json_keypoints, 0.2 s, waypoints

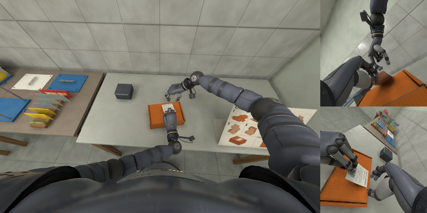R 557 -87 153, 0 0 -100, 15 99 0, 32, tips 15 23 124, 24 71 126, 6 70 126, -10 40 66, -21 39 59. L 473 -64 140, 84 11 -53, -52 -6 -85, 0, tips 16 -40 124, 24 -51 125, 7 -50 125, -10 -43 56, -22 -42 51. Base. Head 0 58. Camera 120 0 766, 53 0 -85, 0 -100 0
{"right": {"points": [556.3, -87.0, 272.7, 552.9, -112.4, 152.6, 560.8, -60.8, 152.8], "thumb": [15.0, 23.2, 124.5], "index": [23.6, 70.6, 125.8], "middle": [6.0, 70.1, 125.6], "ring": [-9.7, 40.2, 66.2], "little": [-20.9, 39.4, 59.3]}, "left": {"points": [371.6, -77.1, 202.9, 467.5, -65.0, 131.2, 478.0, -63.8, 148.2], "thumb": [15.5, -39.9, 123.7], "index": [24.0, -50.9, 125.2], "middle": [6.5, -50.5, 125.1], "ring": [-10.1, -43.3, 55.9], "little": [-21.9, -41.7, 51.3]}, "base": [0.0, 0.0, 0.000], "head": [-0.001, 1.011]}

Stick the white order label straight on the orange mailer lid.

{"right": {"points": [546.1, -59.8, 258.4, 545.3, -85.4, 138.3, 547.7, -33.4, 138.5], "thumb": [15.0, 23.4, 124.8], "middle": [6.0, 70.3, 125.7], "ring": [-9.8, 40.3, 66.3], "little": [-20.8, 39.6, 59.0]}, "left": {"points": [364.3, -78.7, 188.9, 460.1, -66.6, 117.1, 470.6, -65.4, 134.1], "thumb": [17.3, -51.9, 118.8], "index": [22.1, -45.9, 122.7], "middle": [5.6, -43.5, 121.2], "ring": [-10.2, -43.6, 55.6], "little": [-21.2, -40.9, 51.9]}}
